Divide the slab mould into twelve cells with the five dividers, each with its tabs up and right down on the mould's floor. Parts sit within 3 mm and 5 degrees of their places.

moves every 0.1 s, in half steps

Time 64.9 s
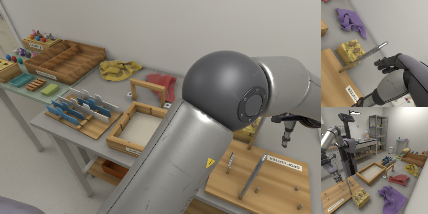C542 R584607343500600500525500597081t513490603i518589604m503590605r489590602e518534295

R498498500
Rm500499500
Ri498500500m500484499r500491501
Ri496500500m500463488r500464495
Ri496500500m501453468r502446473
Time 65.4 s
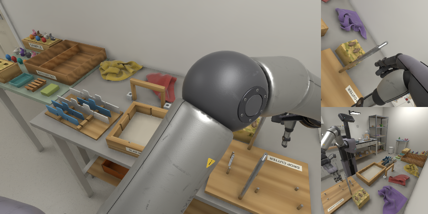C542 R584607343500600500525500597073t513490603i515589604m503562599r489566601e518534295

Ri497500500m502464463r502457456
Rm501484473r502480460
Rm501496488
Rm500499494
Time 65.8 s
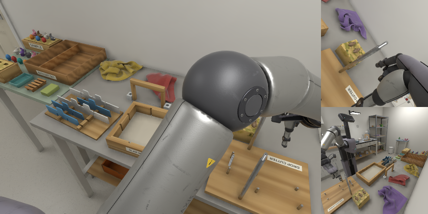C542 R584607343500600500525500597061t513490603i513589604m505537566r491534557e518534295

Rt500501500m500500496r500500498
R498488498t500509501i500492501m500500497r500500499
R498476498t500513501i500489501
R496450498t500515501i500487501
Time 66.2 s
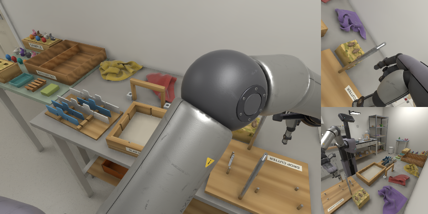C542 R585605343500600500525500597046t513500604i513579605m505537562r491534556e517534295

R496424498i500491500
R496402500i500494500m500500499r500500499
R496394498t500504500m501500500
R496406498t500504500i500496500m501500500e485484489
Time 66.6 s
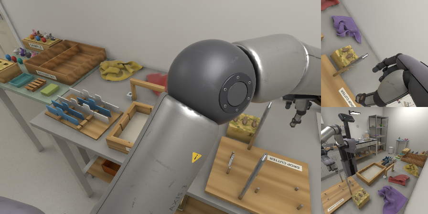C542 R584590343500600500525500597034t513508605i513572605m506537562r491534555e514531294

R498426498t500509499i500491500m500500498r500500498
R498454498t500500499i500497500m499500500r500500501
Rt500498500i500501500r500500501
hold
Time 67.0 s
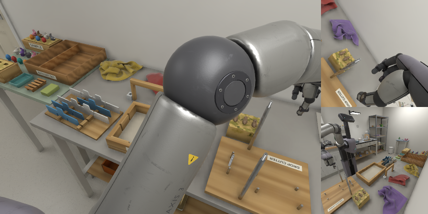C542 R584582343500600500525500597030t513510604i513568605m505537562r491534555e512530293

Rm500500501
R498498500
hold
B501503503
B504511512
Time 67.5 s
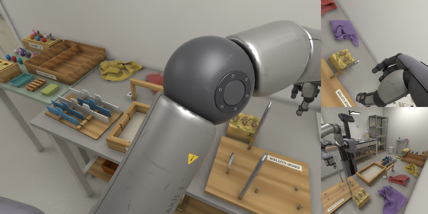C542 R584582344500600500524500597032t513509605i513569605m505537563r491534555e512530293

B508523524
B512535536
B516545546
B518553555
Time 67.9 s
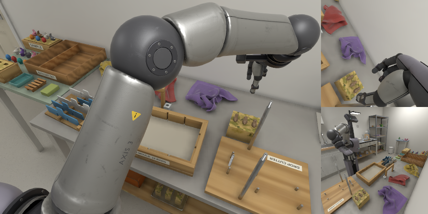C542 R558582369500600500513500599032t513509605i513569605m505537563r491534555e496529308

B519559561
B520563565
B521565567
B520564566
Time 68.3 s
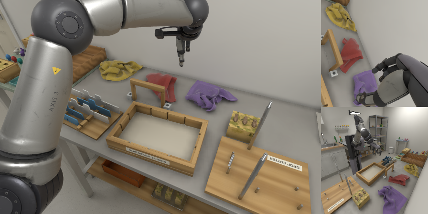C542 R509582404500600500494500600032t513509605i513569605m505537563r491534556e461529331

B519560562
B517554557
B516547549
B513538539
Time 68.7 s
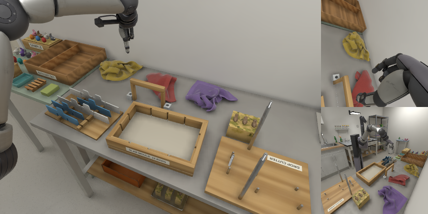C542 R464582425500600500479500598032t513509605i513569605m505537563r491534556e427530347

B509527528
B505515516
hold
hold
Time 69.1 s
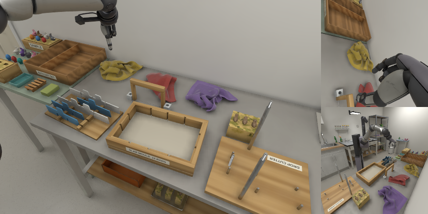C542 R452582429500600500475500597032t513509605i513569605m505537563r491534556e414530350

hold
hold
hold
hold
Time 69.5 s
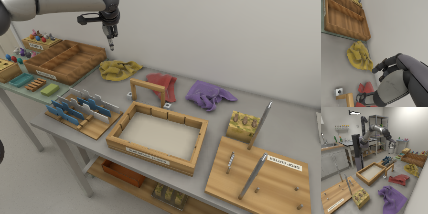C542 R453582429500600500475500597032t513509605i513569605m505537563r491534556e415530350

hold
hold
E494500
E474498
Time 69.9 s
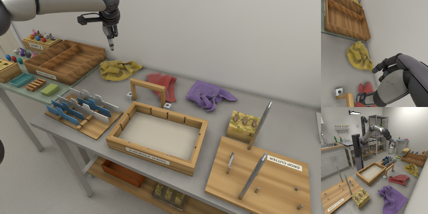C542 R453582429500600500475500597032t513509605i513569605m505537563r491534556e415530350

E442495
E408492
E379490
E362489
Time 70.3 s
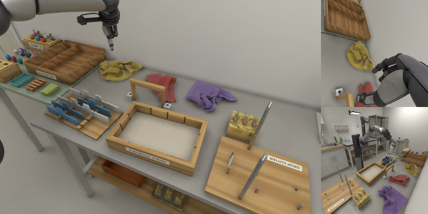C542 R453582429500600500475500597032t513509605i513569605m505537563r491534556e415530350

E359489
E371489
E396491
E431494
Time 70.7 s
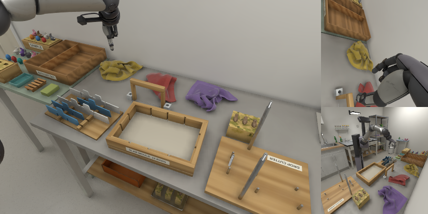C542 R453582429500600500475500597032t513509605i513569605m505537563r491534556e415530350

hold
hold
hold
hold
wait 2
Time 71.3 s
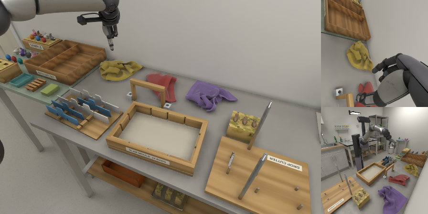C542 R453582429500600500475500597032t513509605i513569605m505537563r491534556e415530350

hold
R490502499500496500500
R466520502499486498500
R425548508498468497500e468510517
R379582508496448498500e445518529
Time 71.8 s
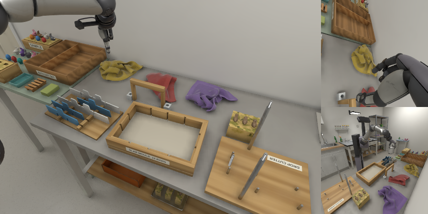C542 R446587429501600499464501593032t513509605i513569605m505537563r491534556e413530351

R341614503496430498500e427528537
R320638488497420499500e418536538
R318648470501420502500e416542535
R335642455502428503500e420544530
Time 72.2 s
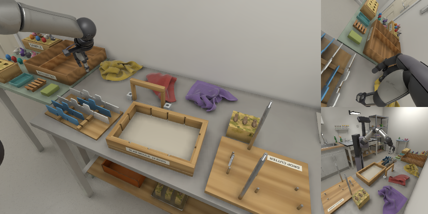C542 R416610427502600499427502568032t513509605i513569605m505537563r491534556e399535357

R364622449503440505500e432540523
R403590456502456503500e451532516
R445552470
R477522486501490502500
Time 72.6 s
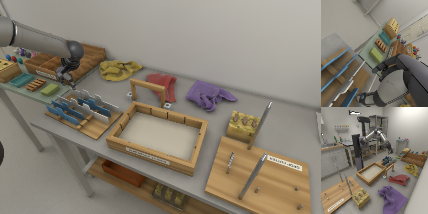C542 R401625421500600500413500549032t513509605i513569605m505537563r491534556e389541360

hold
R498498497
hold
hold
R499510498
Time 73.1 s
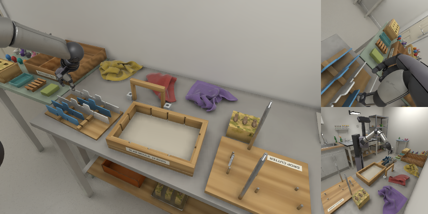C542 R400625421500600500412500548032t513509605i513569605m505537563r491534556e389541360

R499526498
R499548498499500498500
R499560498
R499558498
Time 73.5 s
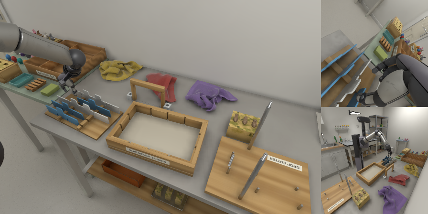C542 R401634421500600500412500548032t513509605i513569605m505537563r491534556e390544362

R499546498500500500500
R499528498
hold
hold
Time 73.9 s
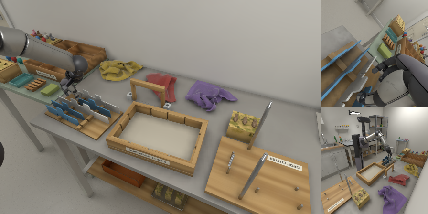C542 R401639421500600500412500548032t513509605i513569605m505537563r491534556e391548365

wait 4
R497496495
hold
hold
hold
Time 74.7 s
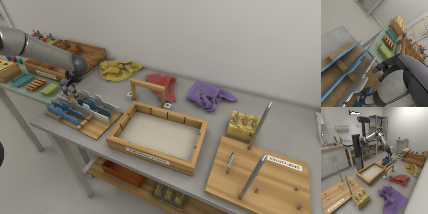C542 R400638420500600500412500548032t513509605i513569605m505537563r491534556e391548365

hold
R499508498
R499520498
R497528499
R497530499t500504500i500496500
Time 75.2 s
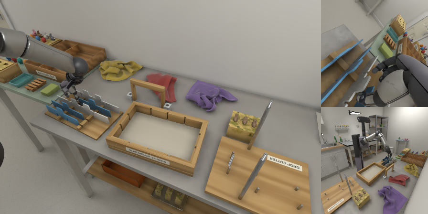C542 R400641420500600500412500548032t513509605i513569605m505537563r491534556e391549366

R497524499t500505500i500495500
R499518498t500505500i500495500
Rt500504500i500495500
Rt500504500i500495500
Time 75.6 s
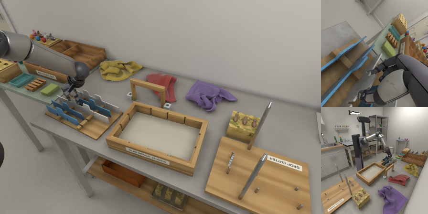C542 R400645421500600500412500548024t513514605i513564605m505537563r491534556e392551367

Rt500504500i500495500
Rt500504500i500495500
Rt500502500i500498500
R499496498t500507499i500493499m500500498r500500499
R499484498t501512497i501488497m500500497r500500497
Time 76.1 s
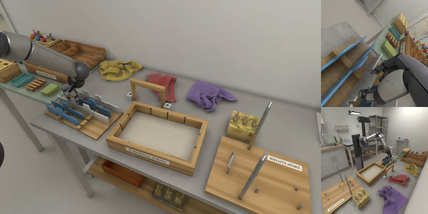C542 R400645421500600500412500548021t513515605i513561606m505537562r491534555e392552367

R499466498
R498438497t501513497i502487497m500500497
R501412495t500512498i501489498r500500498
R520396490m500500497r500500498
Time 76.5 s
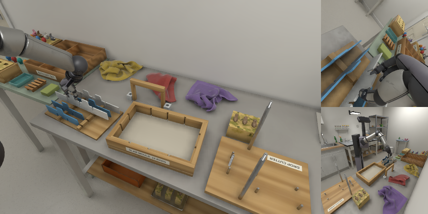C542 R401637420500600500412500548020t513516604i513560605m505537558r491534552e390547364

R545394482500498500500r500500498
R577418472500496500500t501511498m500500497r500500498
R601448462
R617476457498496501500m500500498r500501498
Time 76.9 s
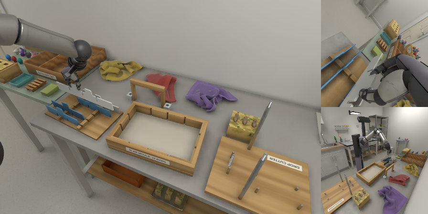C542 R412622417500600500412500547019t512516604i513560605m505537555r491534550e395539360

R623492456499494503500
R623496456501494502500m500501498r500501498
R623498456500494500500
R622498454500494500500e586512499
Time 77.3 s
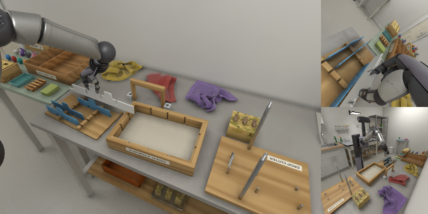C542 R433621410499600500410499544020t513516604i512560605m505538553r491535548e408540361

R624498453r500501499
R625498455500496500500
R625498455502494499500
R623498456
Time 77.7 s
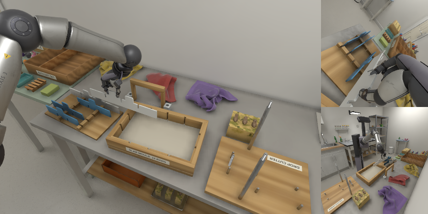C542 R455621402498600500409498541020t513516604i512560605m505538553r491536547e423543360

R622498454500494500500
R622500454
R620502455500494500500
R613508459
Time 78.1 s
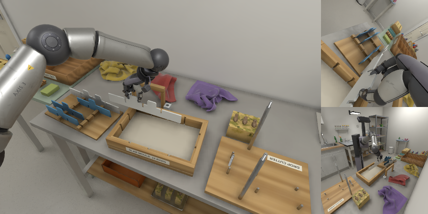C542 R476621395498600500408498538020t513516604i512560605m505538553r491536547e439551357

R600516465502496499500
R572524473
R543528483
R516520492
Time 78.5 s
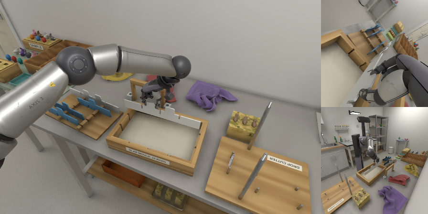C542 R490625390498600501407498537020t513516604i512560605m505538553r491536547e450561353

R502510496
hold
hold
hold
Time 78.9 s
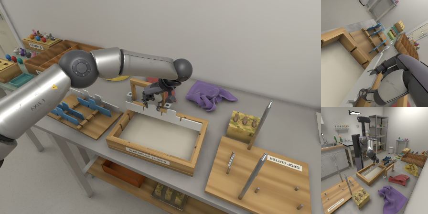C542 R491627389498600501407498537020t513516604i512560605m505538553r491536547e451562353

R497508499497498499500
R497516499
R497520499497498499500
R497518499
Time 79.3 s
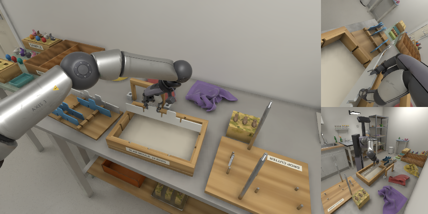C542 R491629389498600500407498536020t513516604i512560605m505538553r491536547e451564353

R497516499
R499514498
R499512498
R499512498
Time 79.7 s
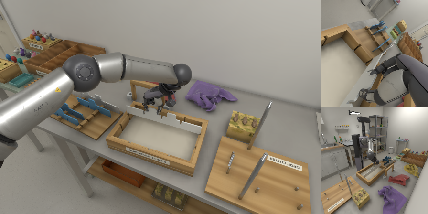C542 R491632389498600499407499536020t513516604i512560605m505538553r491536547e452566353

R499510498
R498510497499500498500
R496510498498500497500e500502500
R495512499497500495500e498498501
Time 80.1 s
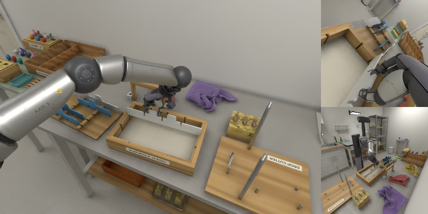C542 R491634389499600499407499536020t513516604i512560605m505538553r491536547e452567353

R496508500500500496500
hold
Rt500511498
hold
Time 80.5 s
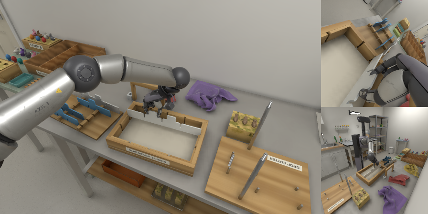C542 R491635389501600499407501536020t513516604i512560605m505538553r491536547e452566354

hold
R497506499
R497516499
R496526498
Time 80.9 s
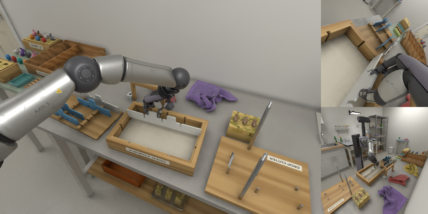C542 R491636389501600499407501536020t512516604i512560605m505538553r491536547e452567354

R496530498
R496528498
R499524498t500508499i501491498
R497516499t500503500i500497500
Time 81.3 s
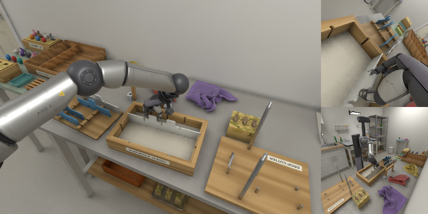C542 R491642389501600499407501536020t512516604i512560605m505538553r491536547e452570354

R497510499t500499500i500501500
Rt500498500i500502500
Rt500497500i500503500
Rt500496500i500504500
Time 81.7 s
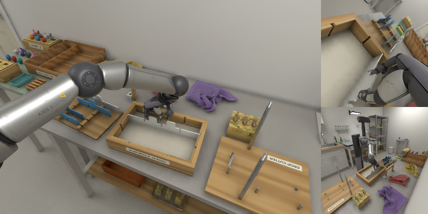C542 R491643389501600499407501536024t512514604i512562606m505538553r491536547e453571354

Rt500494500i500508500m500499504r500499504
R499498498t500496500i500506500m500498506r500498505
Rm500499506r500498506
Rt501500500m500500505r500499505
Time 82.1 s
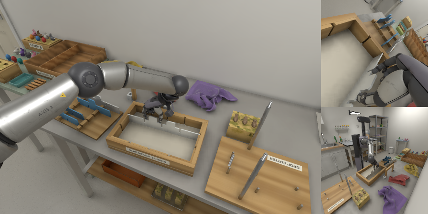C542 R491643389501600499407501536031t512509605i512569606m505536558r491534552e453571354

R497496499m500501504
R496484498
R495466499r500500501
R484440505
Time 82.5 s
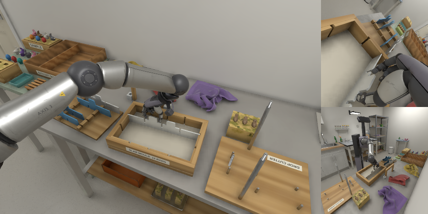C542 R491641389501600499407501536031t513509605i512569606m505537562r491534555e452569354

R469422514500502500500
R436432534
R409456550500504500500
R388482563500506500500e425448531
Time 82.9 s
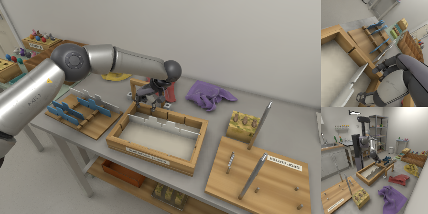C542 R482630394501600499407501537031t513509605i512569606m505537562r491534555e444559358

R382494567
R381498565500506500500
R381498565503506501500
R381498565503506501500
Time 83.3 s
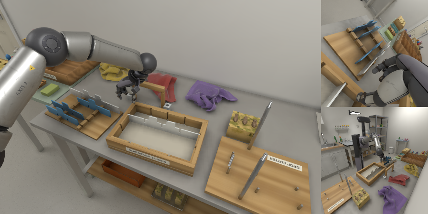C542 R462630406501600499408501540031t513509605i512569606m505537562r491534555e431552362

R382498567501506502500
R382498567500506500500
R382498567500506500500
R379498566502506499500e436496513
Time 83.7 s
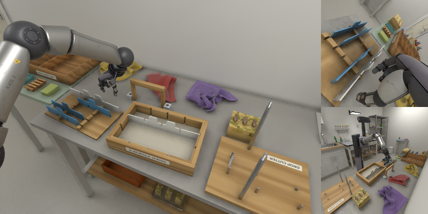C542 R442630418501600499410501544031t513509605i512569606m505537562r491534555e418550366

R381498565503506501500
R381498565503506501500
R384502563501506502500
R394518557
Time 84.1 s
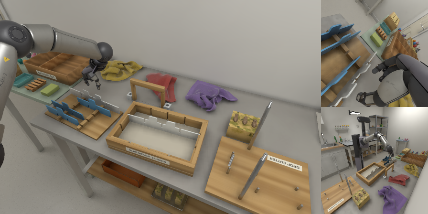C542 R422630429501600500412500547031t513509605i512569606m505537562r491534555e407551368

R411536547500504500500
R441546531
R468544517
R489528505
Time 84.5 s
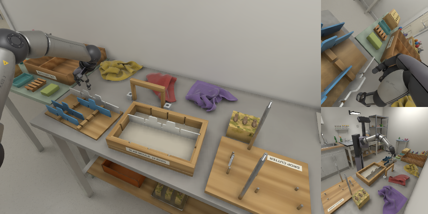C542 R410637436501600500412501548031t513509605i512569606m505537562r491534555e401557370

hold
hold
hold
R500510496
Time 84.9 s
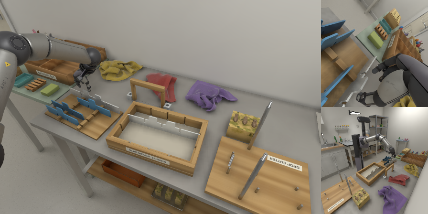C542 R410639436500600500412500548031t513509605i512569606m505537562r491534555e402558371

R500520496503502501500
R500530496
R499528498t500504500i501497500
R499524498500500500500t500505500i501496500
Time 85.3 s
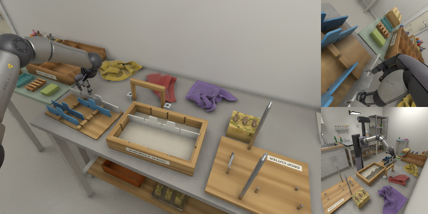C542 R410644436500600501413500549029t513511605i513568606m505537562r491534555e402560371

R499516498t500505500i500495500
R499508498t500504500i500495500
Rt500504500i500494500
Rt500504500i500494500
